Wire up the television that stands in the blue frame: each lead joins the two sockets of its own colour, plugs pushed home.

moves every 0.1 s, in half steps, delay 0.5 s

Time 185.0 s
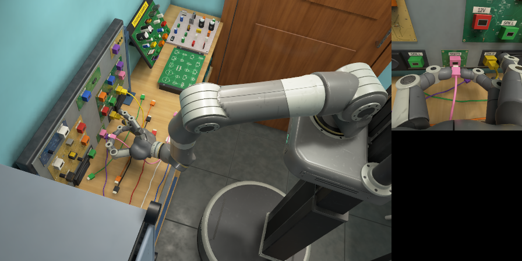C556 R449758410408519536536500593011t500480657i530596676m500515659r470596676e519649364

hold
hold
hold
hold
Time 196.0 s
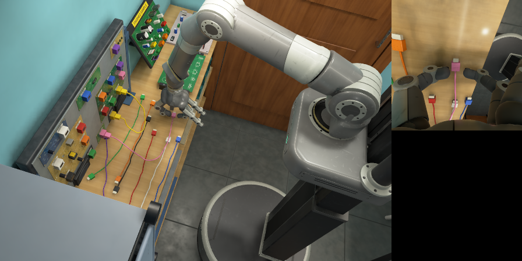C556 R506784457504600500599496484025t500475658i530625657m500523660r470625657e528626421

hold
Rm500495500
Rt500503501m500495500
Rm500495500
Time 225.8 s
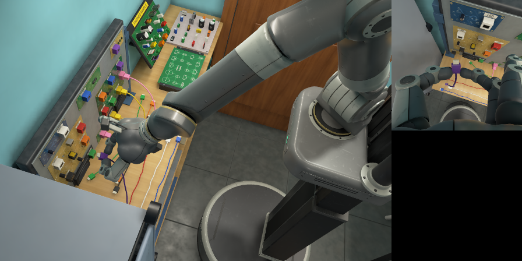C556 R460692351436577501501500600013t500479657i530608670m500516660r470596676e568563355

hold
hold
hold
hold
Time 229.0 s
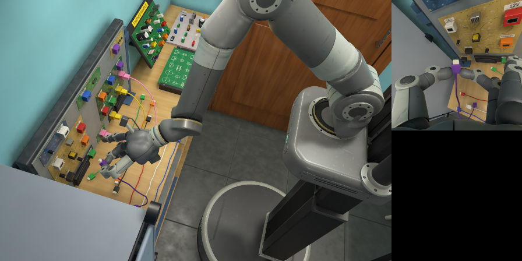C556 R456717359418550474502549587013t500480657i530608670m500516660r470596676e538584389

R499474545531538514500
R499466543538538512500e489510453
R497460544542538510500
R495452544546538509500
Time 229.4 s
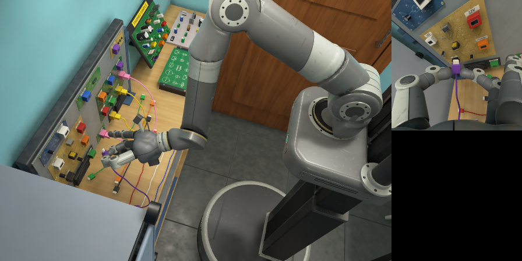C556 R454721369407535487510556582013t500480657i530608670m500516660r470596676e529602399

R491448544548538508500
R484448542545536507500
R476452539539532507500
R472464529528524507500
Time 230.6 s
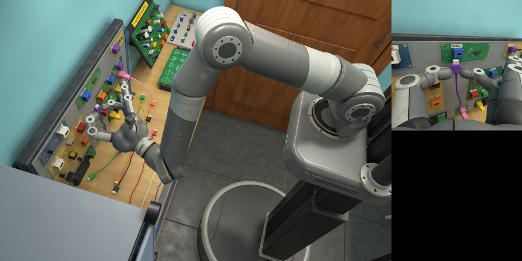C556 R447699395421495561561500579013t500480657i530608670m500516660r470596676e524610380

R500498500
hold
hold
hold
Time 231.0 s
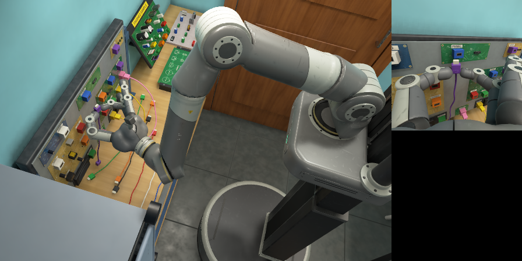C556 R447699395421495561561500579013t500480657i530608670m500516660r470596676e524610380

hold
hold
hold
hold
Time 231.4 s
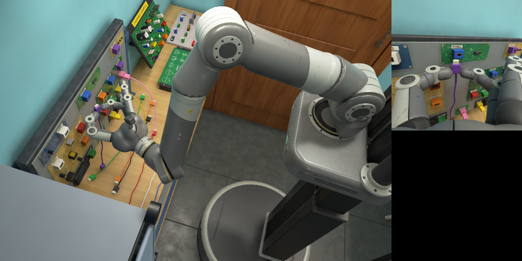C556 R447699395421495561561500579013t500480657i530608670m500516660r470596676e524610380

hold
hold
Rm500492496r500499501
hold
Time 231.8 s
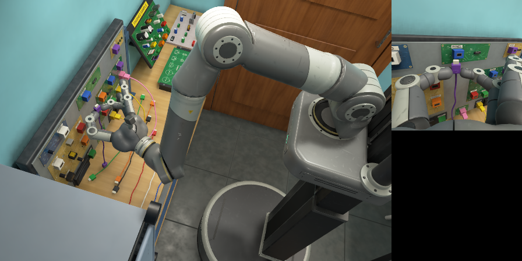C556 R447699395421495561561500580013t500480657i530608670m500516660r470596676e524609380

R498496501
R488484502t500503499m500494497r500499500
R479472506499502498500
R476474511t500502499m500495497r500501499
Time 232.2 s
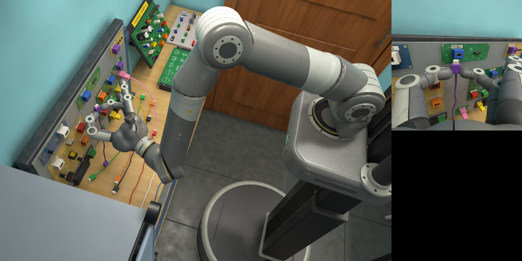C556 R447699395421495561561500580013t500480657i530608670m500516660r470596676e524609380

R478482515i500501499r500504498
R480490514i500502498r500505498
R483498513t500502499m500496498r500505498
R487502511i500499500r500505498e497504516
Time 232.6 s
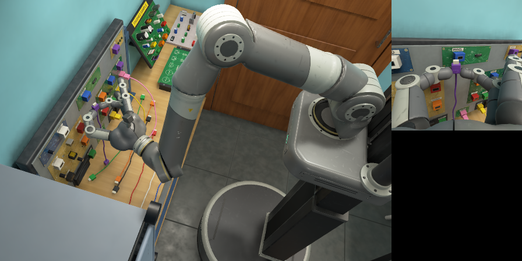C556 R446697395421495561561500580013t500479657i530608670m500516660r470595677e524609380

R485500512i500496502r500504498
Rr500503498
R497500503i500496502m500497501r500502498
R508500493i500498501r500502499
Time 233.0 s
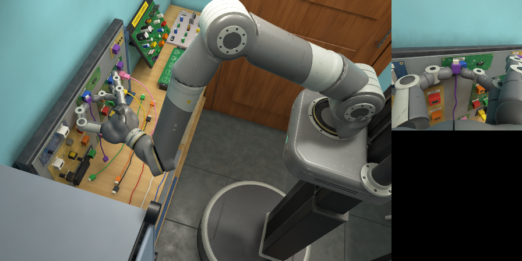C556 R441693398421496561562500579014t500479657i530608670m500516660r470597675e526606383

R519500487r500502499
R517500489
hold
hold
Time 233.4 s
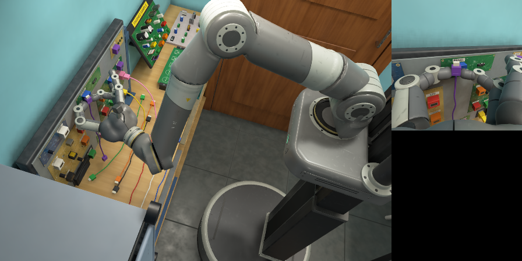C556 R439693399421496561561500579014t500479657i530606670m500516658r470602673e525606384

hold
hold
hold
R503504503489498487500t500503499i500501500m500495498r500501499
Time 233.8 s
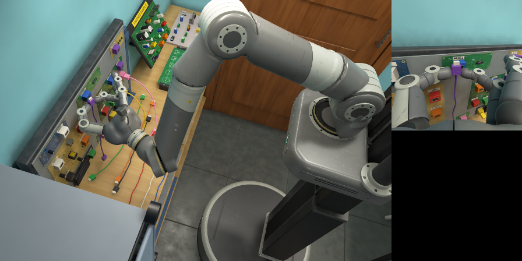C556 R442693397421496561561500579014t500479657i530604671m500516660r470604672e526605383

R504510505480496475500t500505498i500497502m500493497r500497501
R507512506476496468500i500494503r500495503
R506514504475496467500t500505498m500492497r500493504
R505514502474494465500i500495503r500494503
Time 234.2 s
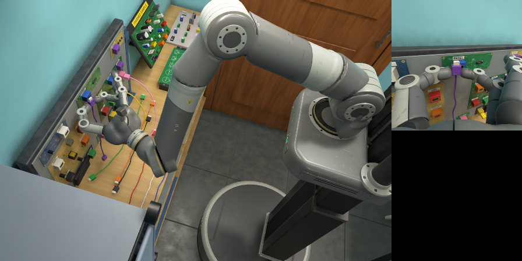C556 R442693397421496561561500579014t500479657i530604671m500516660r470604672e525606383

R506514504476494464500i500495502r500495502
R507512506476494464500e541456547
R506514504474494465500e540464545
R504512505477496466500e535470536
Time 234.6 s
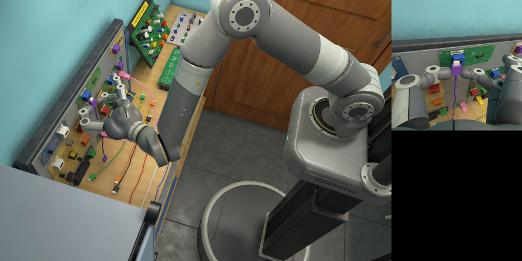C556 R443696398421519559560500580013t500479657i530601673m500516660r470601673e530597389

R503510503480496469500
R496508501487496481500
R491508503
R485504505
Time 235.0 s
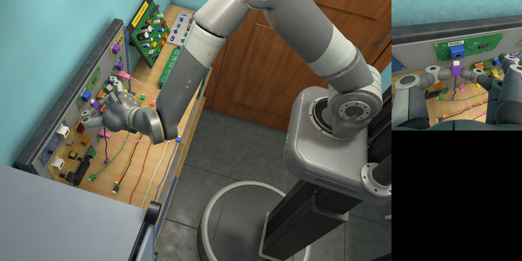C556 R444700399428549549556500583013t500479657i530595676m500516660r470595676e538586398

R479498508
R485492505
R496490501
R504488499500498500500
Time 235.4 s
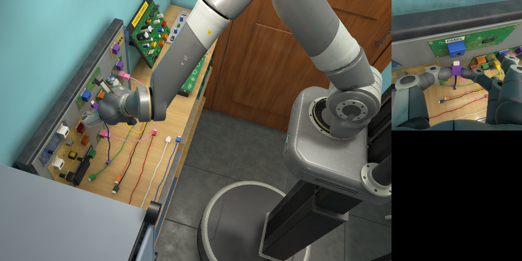C556 R444703400437567540554500584013t500479657i530595676m500516660r470595676e544582404

R509490497500496500500
R511490496
R509490497500498500500
R508488497500496500500
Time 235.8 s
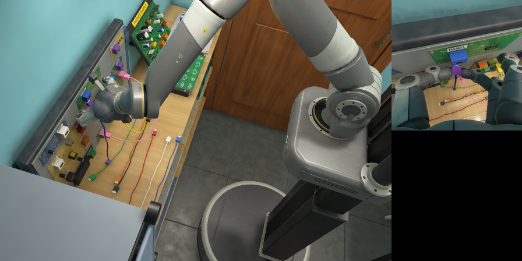C556 R441702401438567540554500584013t500479657i530595676m500516660r470595676e543583405

R504488499500496500500
R503488501500496500500
R499488503
R498488501500496500500
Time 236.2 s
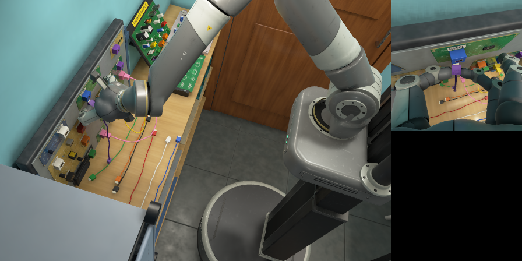C556 R443700400437567539552500585013t500479657i530595676m500516660r470595676e545581405

R499488503501496502500
R501492504507498512500
R501496504513498525500
R500500500515496531500
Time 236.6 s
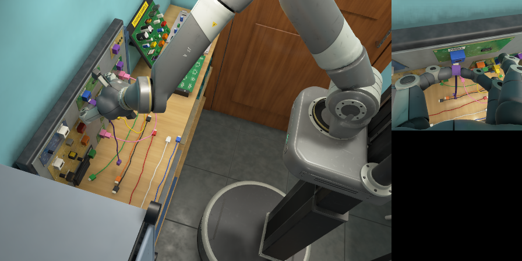C556 R443698400436567537550500587013t500479657i530595676m500516660r470595676e547579405

R500500500516496532500e470534505
R498498501516496532500
R500500500516496532500
R500500500516496532500
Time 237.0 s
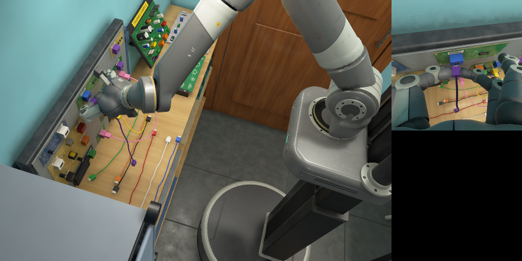C556 R443695400432563537548500588013t500479657i530595676m500516660r470595676e548578405

R500500500515498531500
R506502498509498520500
R512504498
R510502498
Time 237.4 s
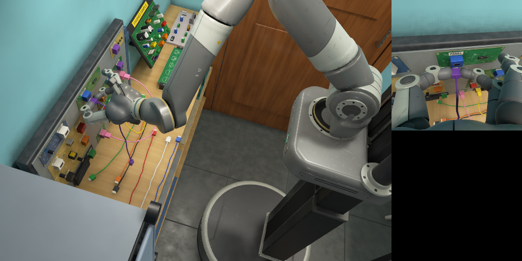C556 R443695401417538542545500589013t500479657i530595676m500516660r470595676e542584406

hold
hold
hold
hold
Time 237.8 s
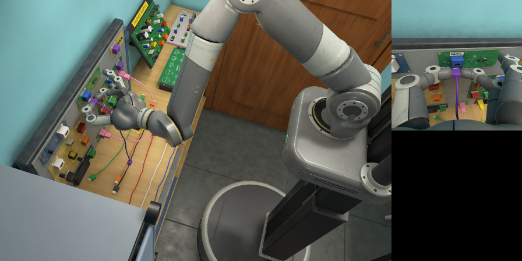C556 R443695400412520542543500590013t500479657i530595676m500516660r470595676e535593405

hold
R503500501
hold
hold
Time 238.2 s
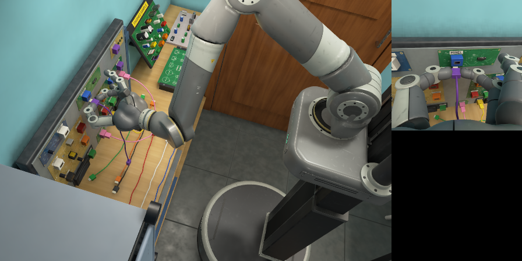C556 R444695400411519542543500590013t500479657i530595676m500516660r470595676e535594405

hold
hold
hold
hold
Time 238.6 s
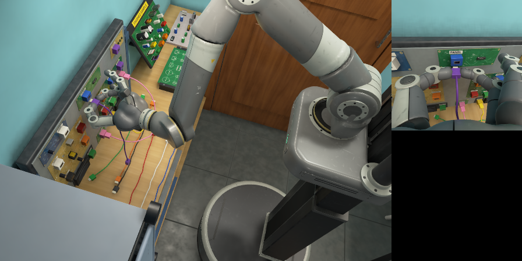C556 R444695400411519542543500590013t500479657i530595676m500516660r470595676e535594405

R517500505
R536500510t500510495i500505498m500485491r500504498
R549498529499496498500t500517490i500506497m500474483r500506498
R555496550499492496500t500521487i500503499m500468477r500503499
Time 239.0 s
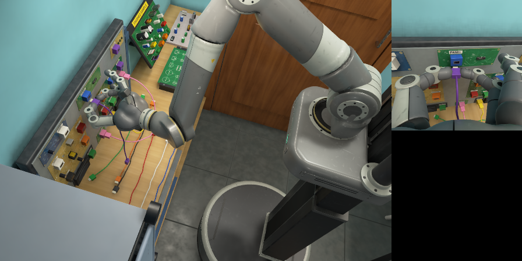C556 R444695400411519542543500590013t500479657i530595676m500516660r470595676e535594405

R557496573499490496500i500499501r500499501
R553498587499490496500t500521487i500497502m500468478r500496502
R548500595497492497500i500496502r500496502
R542502597499492498500
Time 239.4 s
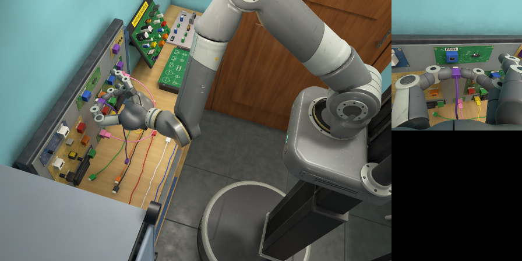C556 R450695402411519542542500591012t500480657i530597675m500515660r470597675e536593405

R536506600499492498500
R533510601499492498500
R531512602499494498500
R526518601500496500500
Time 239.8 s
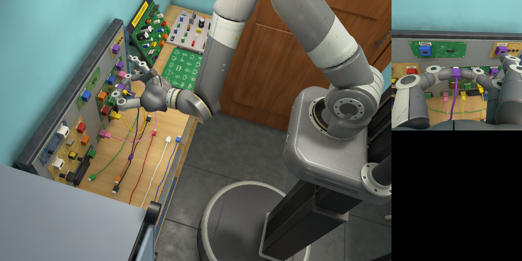C556 R462695419409523535536500593011t500481657i530597675m500515660r470597675e544586415

R520526595501496502500
R516536586501496502500
R514550563501498502500e497550544
R517558534501498504500
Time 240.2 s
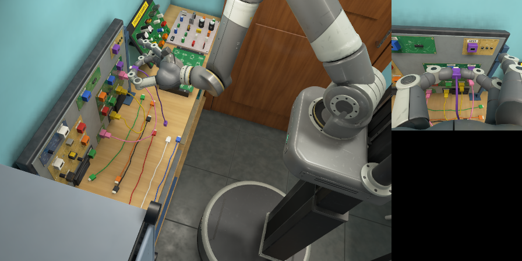C556 R469696438408524530531500595011t500481657i530596676m500515660r470596676e554583427

R527552499501500504500
R533538473501504502500
R512522457501506502500
R479514454501508502500
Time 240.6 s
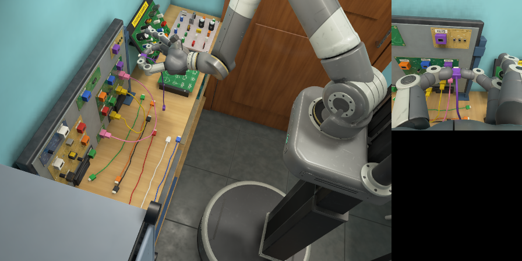C556 R474703461406523527528500596011t500481657i530595676m500515660r470596676e559589439

R444508469501508502500e465518479
R426504491e464512471
R433500503500502500500
R450498510
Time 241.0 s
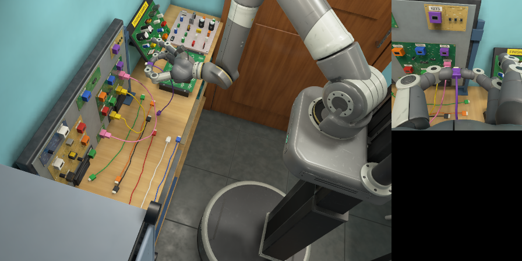C556 R480713460406521528529500596011t500481657i530595676m500515660r470596676e557601447

R473498508
hold
hold
hold
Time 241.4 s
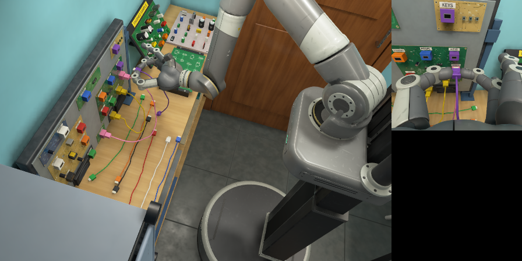C556 R469715455407519532533500595011t500481657i530595676m500515660r470596676e551605443

hold
hold
hold
R496500501
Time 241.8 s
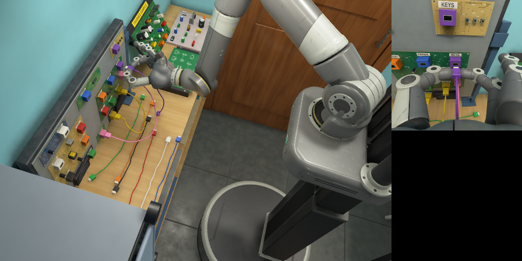C556 R462715456407519532533500594011t500481657i530595676m500515660r470596676e549606442

R492500501500498500500
R492500501
R492500501499498498500
R492500501
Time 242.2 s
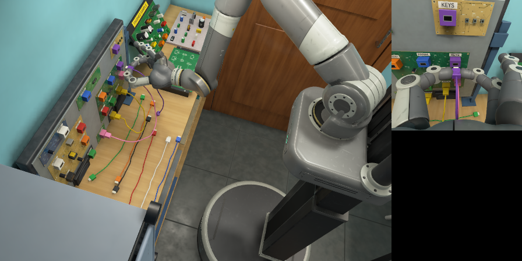C556 R462715456407519532533500594011t500481657i530595676m500515660r470596676e549605441

R494500502
R492500503
R491500503
R491500503
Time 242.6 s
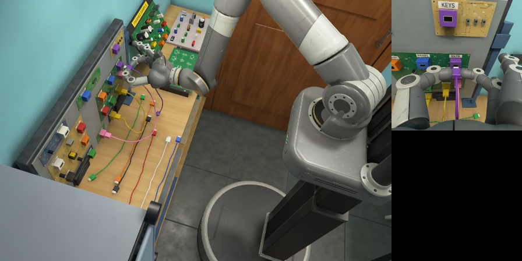C556 R461715456407520531532500595011t500481657i530595676m500515660r470596676e548606441

R488500502
R486500503
R484500504
R481500505
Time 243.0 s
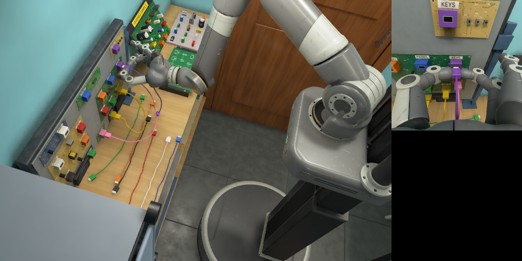C556 R459715457407520531532500595011t500481657i530595676m500515660r470596676e548605441

R481500505
R481500507
R477500508
R473500508
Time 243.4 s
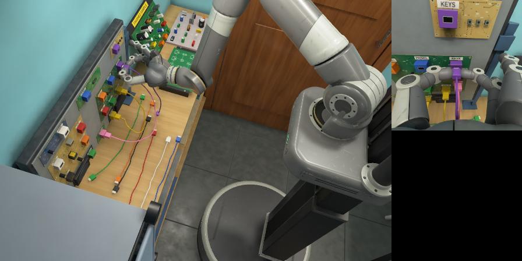C556 R458715457407520531532500595011t500481657i530595676m500516660r470596676e548606440

R469500509
R466500510
R464500511t500520490i500499500m500467478r500499500
R464500511
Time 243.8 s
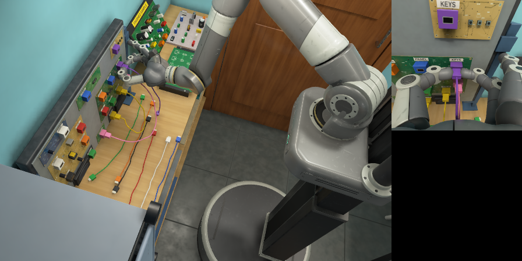C556 R457715457407520531531500595011t500481656i530595676m500516659r470596676e547606440

R466500510
R481500507e493500492
R497500503
R498500501
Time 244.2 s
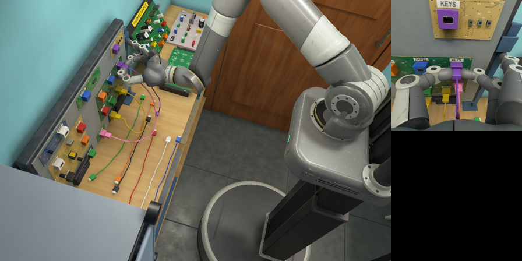C556 R456715457407520531531500595012t500481655i530595676m500516658r470596676e547606440

R498500501
R496500501
hold
R498500501500500500500
hold
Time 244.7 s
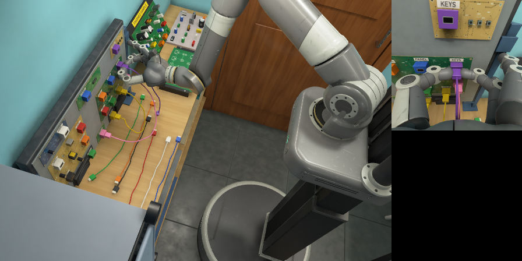C556 R457715457407520530531500595011t500481656i530594676m500516659r470594676e547606440

hold
hold
R500500500
hold
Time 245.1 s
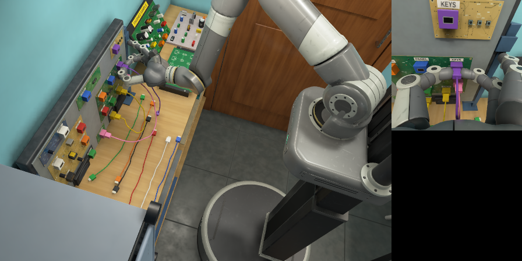C556 R457715457407520531531500595011t500482657i530594676m500516659r470594676e547606440

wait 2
Rt500519488m500468478
Rt500509495m500483491
Rt500499500m500499500
Rt500498500m500501500
Rt500497500m500502500
Rt500497500m500503500
Rt500491500i500510495m500509500r500510495
Rt500490501i500517491m500510500r500519489
Rt500491501i500517491m500507500r500520488
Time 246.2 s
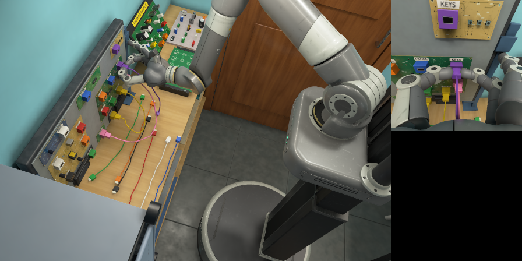C556 R457715457407520531531500595011t500481657i530594676m500516660r470594676e547606440

Rt500497501i500516489m500502500r500519487
Ri500514490r500513490
R508494499t500502500i500512491
R522486496499502498500r500505496
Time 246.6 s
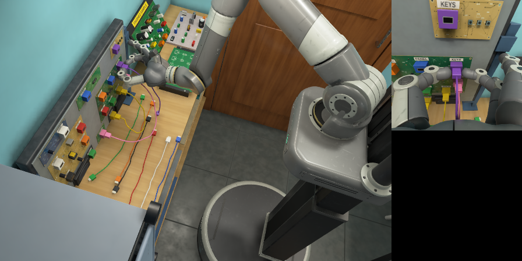C556 R457715457407520531531500595024t500475657i530599674m500523660r470599674e547606440

R544482497497504492500t500501500
R564482500493508488500i500501499
R576490510488512479500
R577504523484516468500
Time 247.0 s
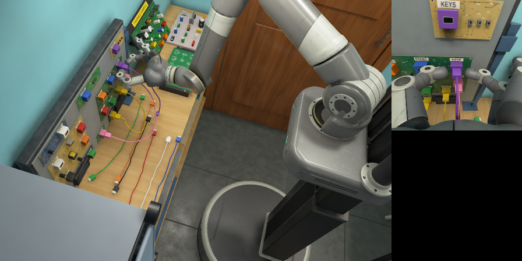C556 R457715457407520531531500595034t500470658i530617663m500527660r470619661e547606440

R574518533480518463500
R570528534477520460500
R563534532477524460500i500502498
R559538527475528460500e500464453
